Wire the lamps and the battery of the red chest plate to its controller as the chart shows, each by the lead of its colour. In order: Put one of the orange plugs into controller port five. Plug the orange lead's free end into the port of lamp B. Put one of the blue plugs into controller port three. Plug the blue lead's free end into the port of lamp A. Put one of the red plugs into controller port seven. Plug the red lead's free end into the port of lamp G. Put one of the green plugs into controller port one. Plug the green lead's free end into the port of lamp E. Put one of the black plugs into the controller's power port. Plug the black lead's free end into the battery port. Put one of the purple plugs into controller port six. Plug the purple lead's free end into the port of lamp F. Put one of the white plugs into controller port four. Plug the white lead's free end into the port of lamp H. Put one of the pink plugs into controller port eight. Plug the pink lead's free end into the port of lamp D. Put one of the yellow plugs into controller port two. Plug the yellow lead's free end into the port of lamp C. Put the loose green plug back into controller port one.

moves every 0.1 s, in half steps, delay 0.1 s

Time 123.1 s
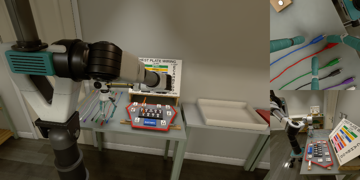C527 R453663462500600497406499465050t500470700i531518700m474515700e536579426

Ri502501500
Ri502501500
Rt500501500i502501500m501500500
Ri502501500
Ri502501500
Rt500501500i502501500
Ri502501500m501499500
Ri502501500
Rt500501500i502501500
Ri502501500
R498500501t500503501i504502500m503498501
R499510506
R500520513t500503501m503498501
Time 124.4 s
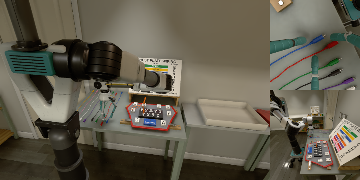C527 R453664462500600497406499465050t500474701i537521700m477513700e536580426

R502530519t500504501m504498501
R503530520t500505500m504498500
R501526514t500506500m505497500
R501520507t500506499m506497499
R498516501500500500500t500506500m505497500
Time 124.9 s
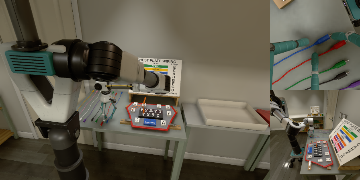C527 R454669465500600497406499465042t500482701i538522700m484509701e534581426

R499510498t500506499m505497499
R499506498t500506499m505497499
Rt500507499i498499500m506497499
Rt500505499m505497499
R499498498498500501500i497499500
